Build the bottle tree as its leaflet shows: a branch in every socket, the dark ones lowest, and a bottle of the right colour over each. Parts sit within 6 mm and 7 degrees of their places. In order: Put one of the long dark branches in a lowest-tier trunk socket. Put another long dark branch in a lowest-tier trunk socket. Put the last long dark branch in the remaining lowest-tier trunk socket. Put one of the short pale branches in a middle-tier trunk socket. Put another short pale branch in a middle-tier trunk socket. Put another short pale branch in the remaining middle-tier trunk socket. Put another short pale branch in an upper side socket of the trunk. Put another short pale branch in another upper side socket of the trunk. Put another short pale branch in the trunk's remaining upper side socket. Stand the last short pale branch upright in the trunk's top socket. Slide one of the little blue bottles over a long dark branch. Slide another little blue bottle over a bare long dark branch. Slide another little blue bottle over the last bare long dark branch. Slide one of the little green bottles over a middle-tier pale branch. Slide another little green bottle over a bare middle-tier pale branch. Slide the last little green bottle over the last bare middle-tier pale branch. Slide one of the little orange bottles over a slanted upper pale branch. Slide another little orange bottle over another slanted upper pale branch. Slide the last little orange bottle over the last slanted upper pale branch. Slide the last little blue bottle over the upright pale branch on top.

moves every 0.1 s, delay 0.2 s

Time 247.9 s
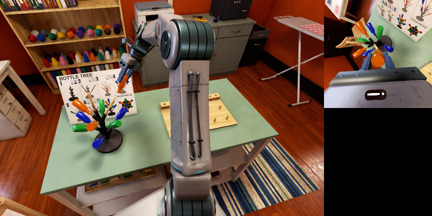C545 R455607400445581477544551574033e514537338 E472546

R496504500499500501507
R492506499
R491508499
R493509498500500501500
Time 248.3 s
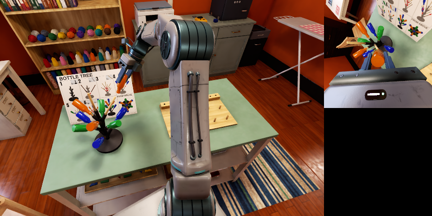C545 R454607400445580477544552574034e514537338 E472546

R495509498
R496509499
R496508499
R497507499
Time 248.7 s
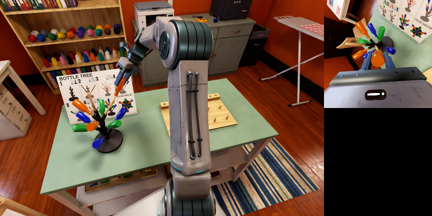C545 R452610399444580477543552574034e514537339 E472546

R497508499498500501500
R495510498497500503500
R496508499
hold
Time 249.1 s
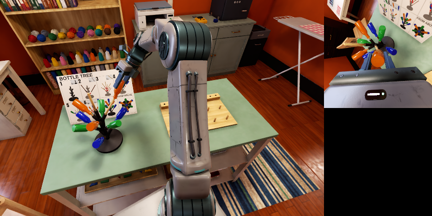C545 R450613398443578476543554573034e513538339 E472546

hold
hold
R494513497497500504500
R487525492494500507500
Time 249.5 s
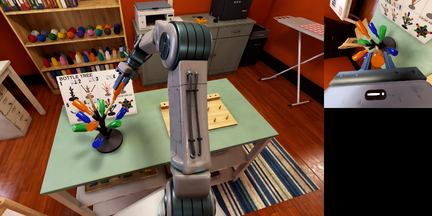C545 R450615397442577475542555572034e514538340 E472546

R484530490494500507500
R484527490495500506500
R487522491
R490516493
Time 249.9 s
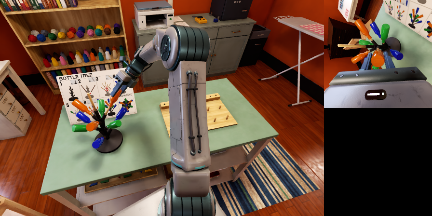C546 R445624393436570470537563568034e514542344 E472546

R493510496
R496506498
R498503501
hold
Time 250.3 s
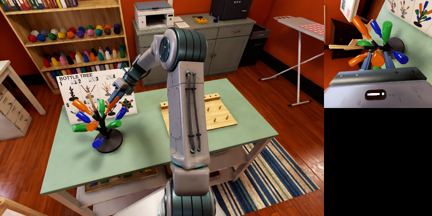C545 R441630390434569469536565567034e514544347 E472546

hold
R499501501500500500518
hold
hold
hold
